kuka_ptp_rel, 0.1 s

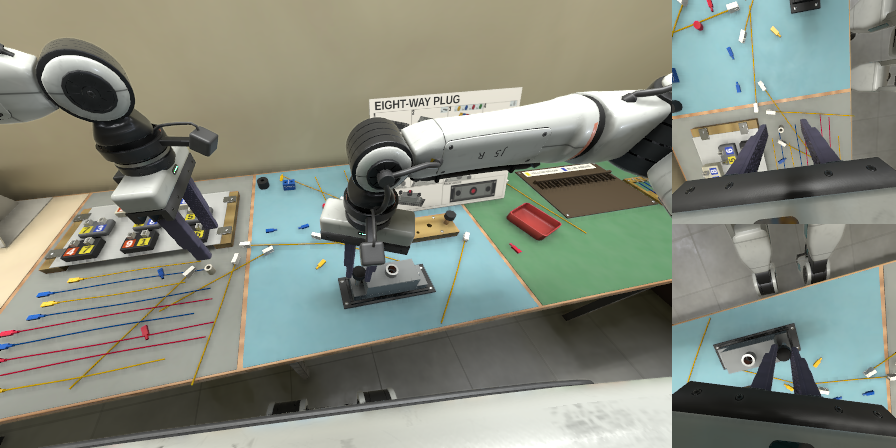R joints 97 28 -96 119 -86 85 -72, 352 -74 89, 0 0 -100, 32 95 0, 25. L joints 118 47 -113 112 107 -82 -26, 420 210 147, 0 0 -100, -100 -7 0, 61. Torso joints 281. Base. Head -6 50. Camera 147 -8 484, 64 -6 -76, -10 -100 0

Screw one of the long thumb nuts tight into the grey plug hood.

R: PTP_REL {A1 -0.20, A2 -0.07, A3 -0.15, A4 -0.05, A5 -0.26, A6 -0.14, A7 0.03}
R: GRIP(0.1)
